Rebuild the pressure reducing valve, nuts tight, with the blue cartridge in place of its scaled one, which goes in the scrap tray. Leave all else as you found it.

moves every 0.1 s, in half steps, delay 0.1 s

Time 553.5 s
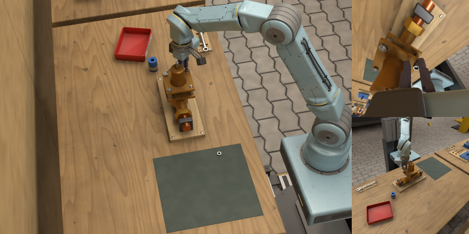C550 R488832576495600493557509582015e562759546

hold
hold
R502500502
R504500502
R512500498
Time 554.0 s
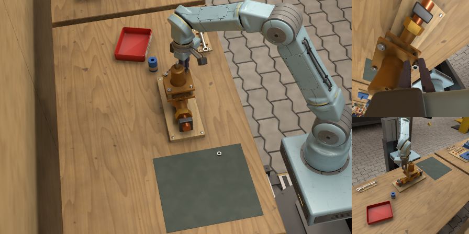C550 R489832576495600493557509582015e562759546

R520500492
R528498486
R530498486
R516500490
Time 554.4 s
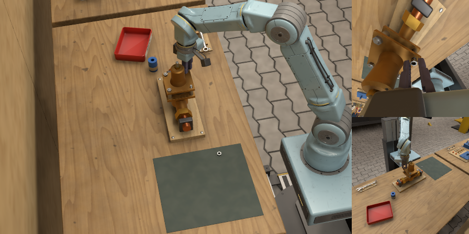C550 R493832574495600493557509582015e567756544

R500500496
hold
hold
hold
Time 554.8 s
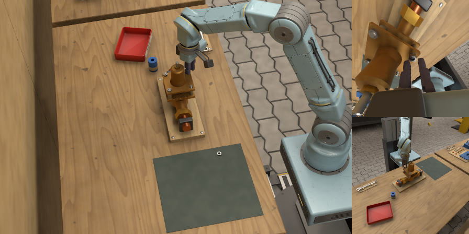C550 R494832573495600493557509582015e566756544

hold
R498500498500500500503
R496500498502504498500
R488500506506522494500
R480500514508544492500
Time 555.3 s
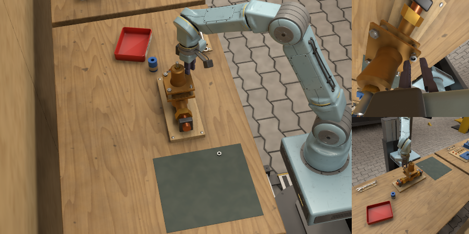C550 R493832573496600494560507580018e565757543

R482502512504568492500
R492500508500588496500
R496500506502596498500
R498500506502596496500
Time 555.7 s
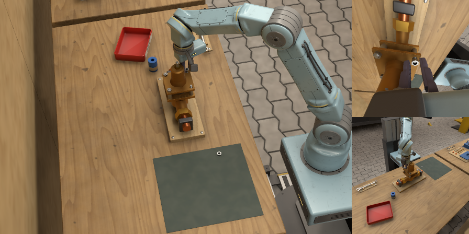C550 R490832576498600498593502536018e560759541

R498500508502596496500
R500500508502596498500
R504500506502596498500
R506502504502590498490
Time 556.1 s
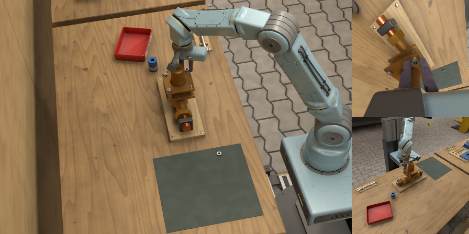C550 R490832577500600500593500464018e557760537

R504502502502556500500
R502500498500512500500
R500498498498456502500
R500498496498414502500
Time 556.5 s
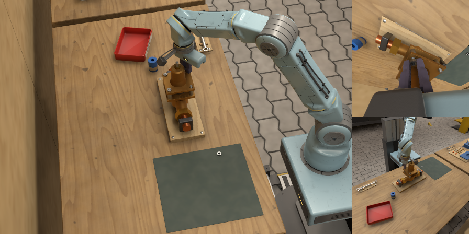C550 R491832577500600500580500440012e557760536

R500498496498396502500
R500496496498392502490
R502496496498392504500
R502496496500394504500e520496524
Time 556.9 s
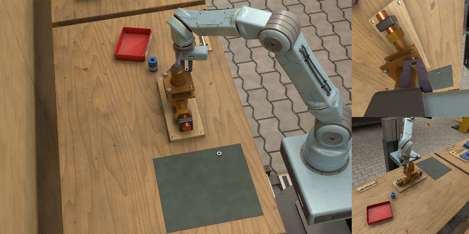C550 R491832576499600498599501513012e560759540

R502496496500392504500
R504496498500392504500
R504496498502392504500
R504496500502392506500
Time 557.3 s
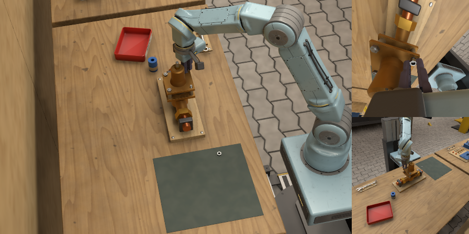C550 R491832575499600497558503582012e564758545

R504494500502396512500
R504494500502398518500
R504494502500400518500
R504494502498404514500
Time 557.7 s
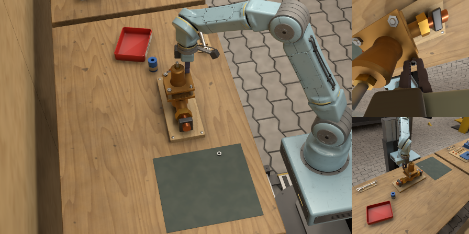C550 R493832575492600496483502598012e569757548

R502492502498404512500
R502492504500404508500
R502492504502404504500
R502492504500402504500
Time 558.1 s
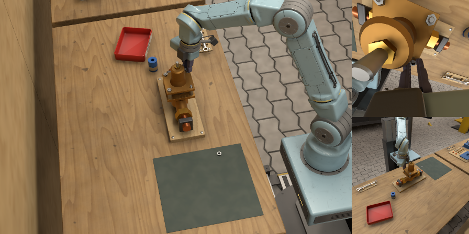C550 R493832576491599490427501569012e570757552

R500492504500416504500
R500492502500452502500
hold
hold
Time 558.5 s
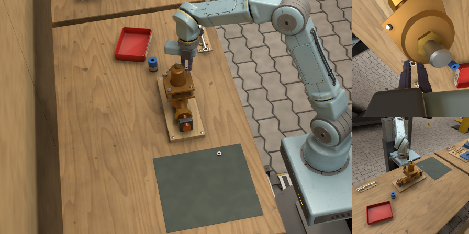C550 R493831576497599487401499517012e569759557

hold
hold
R500476500
R500448498
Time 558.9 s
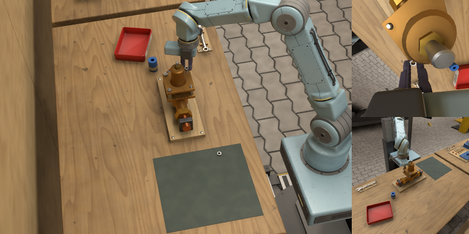C550 R493829576497599487401499517012e570759557

R502420488
R506408472
R512428446
R516464420
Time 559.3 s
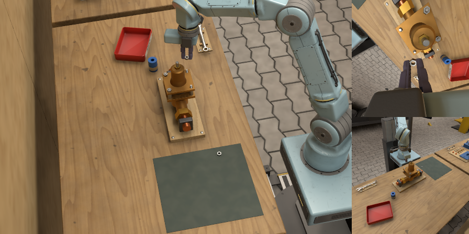C550 R495812570497599487402499517012e574755551

R519506404
R521536396
R523552394
R523558392
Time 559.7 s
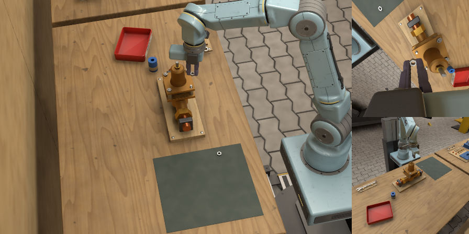C550 R500818548497599487401499517012e580751541

R523558396
R523562398
R521568404
R518576412500500498500
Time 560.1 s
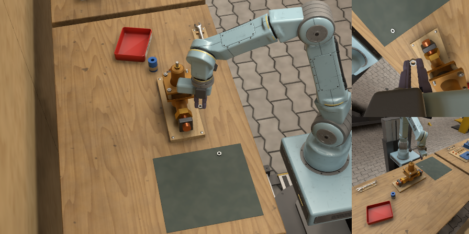C550 R505832525497599487401499517012e581750534

R516592424e466510502
R512602438
R508606460
R506606476
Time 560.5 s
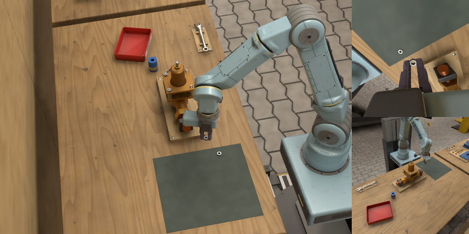C550 R507851512498599487401500517012e575752535

R502584490
R500556496
R502534500
R500520502
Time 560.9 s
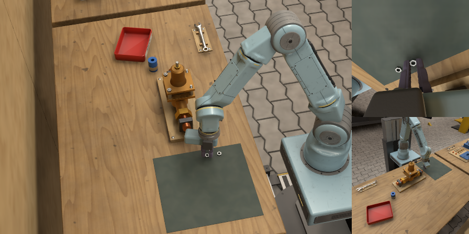C550 R508868510498599487402500517012e562758536

R500508502
hold
hold
R500504500
R500502500500500500510
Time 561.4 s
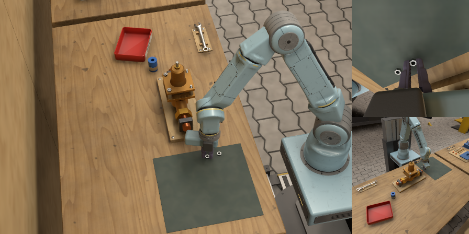C550 R508868510498599487402500517012e561758536

R500502500500498500509
hold
hold
hold
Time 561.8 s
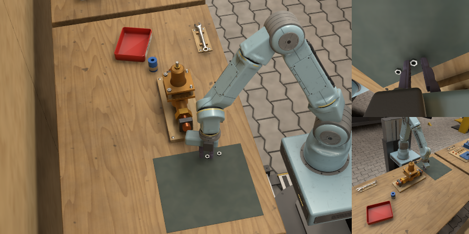C550 R508868510497599487401500517020e562758536

hold
R500502500
R502496500
R502476500
R500448502
R498414504500502500500
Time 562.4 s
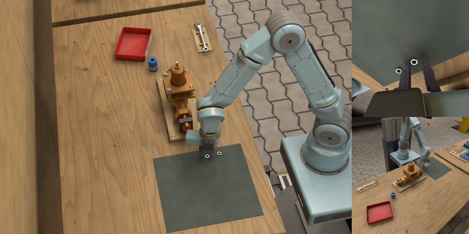C550 R509864510498599487401500516021e566756536

R492392510500504498497
R482388532502508498500
R468400558502510496497
R456418578504514494500
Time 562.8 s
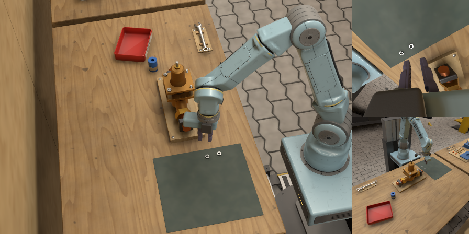C550 R506842515498599488402500521018e577751534

R448432590504518494500
R445438596504520494500
R443440600506520494500
R443440598506520494500
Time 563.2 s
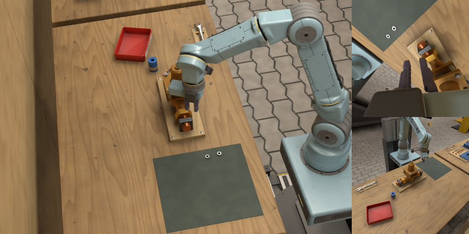C550 R494826535500600491406503534018e571754540

R445440596504520492500
R448442594504520492500
R450446588504518494500
R452464582504518494500
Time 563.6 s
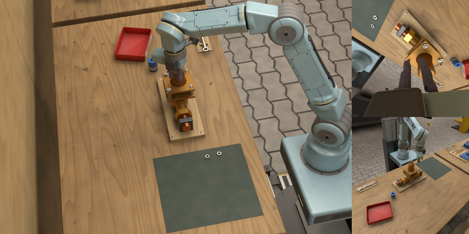C550 R483813555504600494412507548018e559761547

R456490574504516494500
R468538552502510496500
R484580528500506498500
R494590512
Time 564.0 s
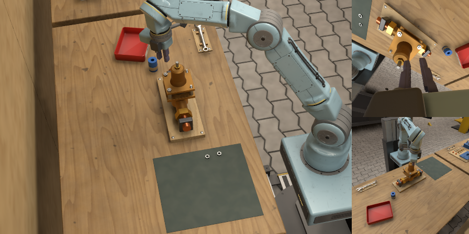C550 R475815569507600495418509556018e550769553

R498580504
R500554500
R500528500
R500512500
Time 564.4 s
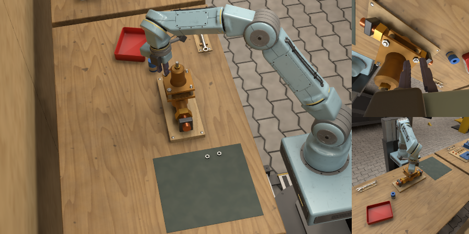C550 R474830570507600495418509557018e549770554

R502506500
hold
hold
R498500500
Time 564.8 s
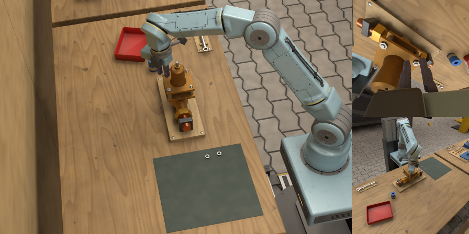C550 R474831570507600495418509557018e550770554

hold
R500502500
hold
hold
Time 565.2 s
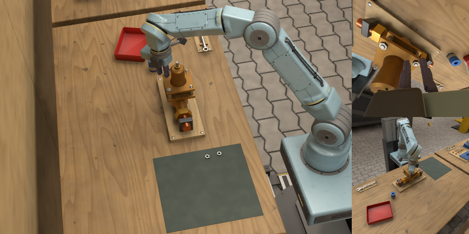C550 R474831570507600495418509557018e549770555

R504506506506538504500
R506512512512576506500e516484490
R504512508510592504500
R496510502506596502490
